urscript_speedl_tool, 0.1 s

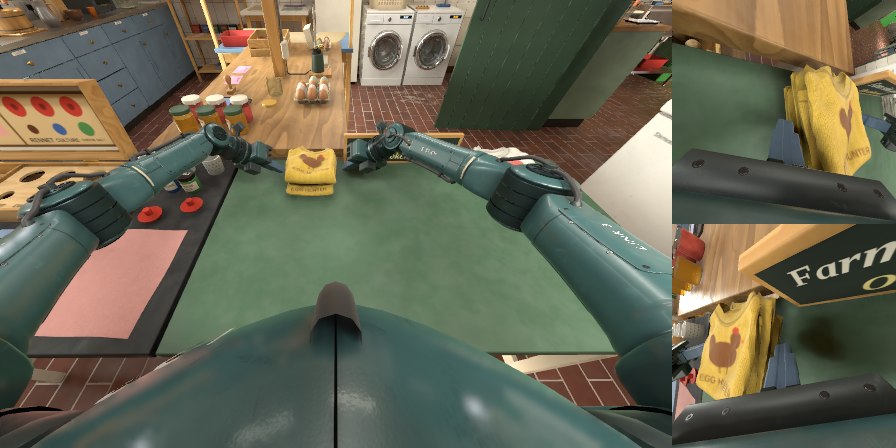R 33 426 594, -58 70 42, 82 50 28, 0. L -179 430 589, 57 71 42, 82 -49 -28, 0. Base. Head 0 50. Camera 464, 0 77 64, 100 0 0

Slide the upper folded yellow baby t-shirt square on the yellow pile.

speedl(in_tool([0.009, -0.016, 0.016, 0.00, 0.00, 0.00]), a=5) # right
rq_move(255) # right
speedl(in_tool([0.001, 0.019, 0.013, 0.00, 0.00, 0.00]), a=5) # left
rq_move(254) # left
set_base([0.000, 0.000, 0.00])
set_head([0.00, 0.00])
